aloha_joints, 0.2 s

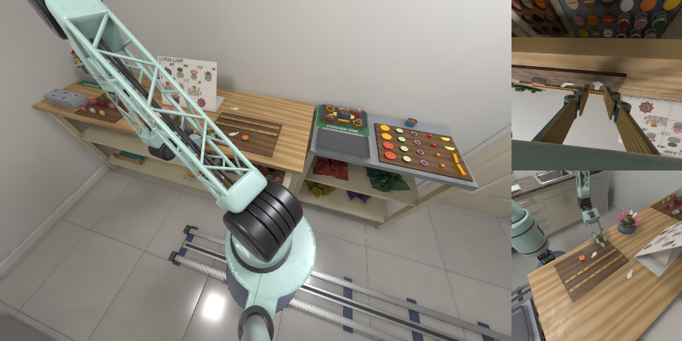R joints 23 58 129 -105 66 6, 491 -521 40, -18 -89 -43, 98 -19 -1, 40. Torso joints 166. Base. Camera 2 141 745, 18 -55 -81, -95 -31 0
[0.403, 1.015, 2.243, -1.830, 1.154, 0.110, 0.23, 0.166, 0.000, 0.000, 0.000]

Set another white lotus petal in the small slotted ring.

[0.405, 1.028, 2.237, -1.832, 1.154, 0.117, 0.23, 0.166, 0.000, 0.000, 0.000]
